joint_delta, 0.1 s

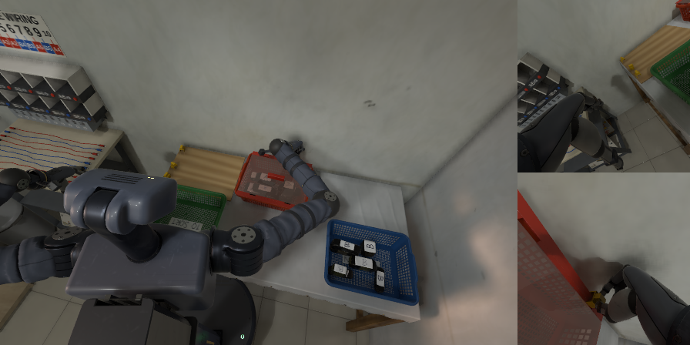R joints 65 57 -71 90 28 -81 41, 609 -465 876, -10 -52 -85, 97 -25 4, 1, tips 15 35 124, 16 58 125, 7 45 63, -10 43 57, -22 42 51. L joints 52 119 -54 132 99 -43 9, 360 411 992, 0 0 -100, -98 20 0, 96, tips 15 12 123, 21 -106 124, 4 -106 125, -13 -107 122, -28 -104 102. Torso joints 639. Base. Camera -150 -250 1780, 60 -2 -80, -1 -100 2

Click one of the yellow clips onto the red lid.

R494497499496495505504499t501507498i501493497m500500500r500500500l501499500 L500499500500500500500500 B500500500
